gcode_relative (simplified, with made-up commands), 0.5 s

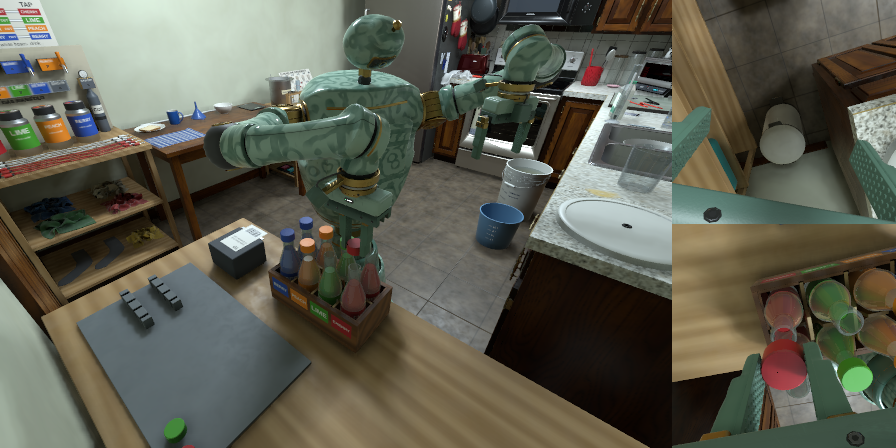R 547 -214 257, 0 0 -100, -85 -53 0, 31. L 427 199 349, 0 0 -100, 0 100 0, 110. Base. Camera 979 -406 615, -79 28 -55, 33 94 0

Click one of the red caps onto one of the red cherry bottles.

T1 G91 G1 X0.4 Y-0.1 Z-25.0 A0.0 B0.0 C0.0 S0.0
